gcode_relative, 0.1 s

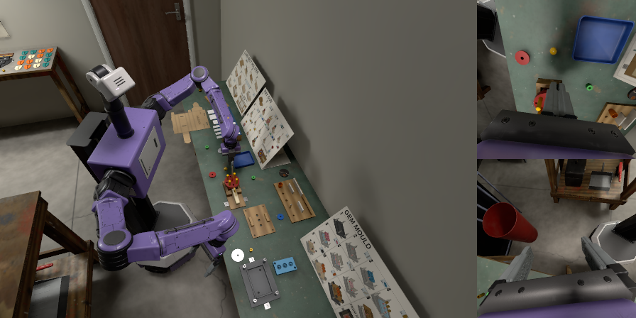R 433 -408 204, -40 -40 -83, -70 72 0, 94. L 478 141 130, 4 -9 -100, 94 33 0, 4. Base. Camera 567 -677 1171, -4 63 -78, 99 11 4

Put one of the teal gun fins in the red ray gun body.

T2 G91 G1 X-0.8 Y-9.2 Z-4.0 A-0.3 B0.3 C1.2 S0.3
